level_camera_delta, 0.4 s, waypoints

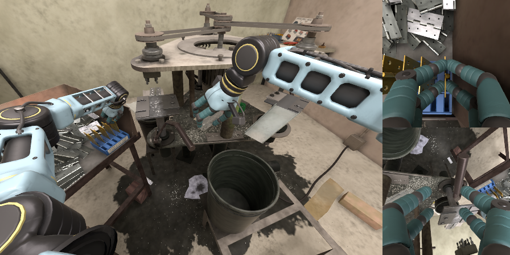R 46 275 367, -34 89 29, -89 -21 -41, 39, tips 19 -28 131, 19 28 131, -19 28 131, -19 -28 131. L -411 459 611, -50 82 29, 50 0 86, 0, tips 18 6 129, 19 -4 128, -19 -7 130, -19 5 130. Base. Head 29 40. Camera 572, 0 65 76, 100 0 0

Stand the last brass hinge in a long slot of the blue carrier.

R500500500500500500501t500500500i500501500m500500500r500500500 L500500500500500500502t500505502i500494502m500500499r500501500 E500500
